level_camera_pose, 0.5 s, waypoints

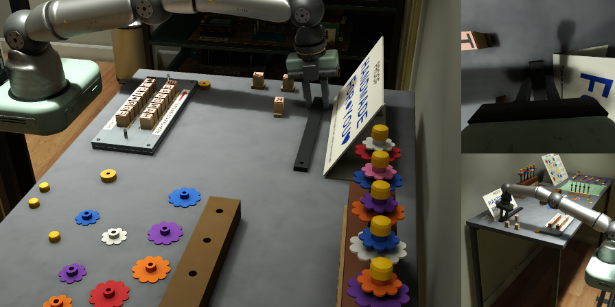R 185 652 1245, 16 99 -4, 96 -16 -24, 27. Base. Camera 668, -1 53 85, 100 3 0
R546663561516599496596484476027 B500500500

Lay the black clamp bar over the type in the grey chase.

R544655562516599496596484476000
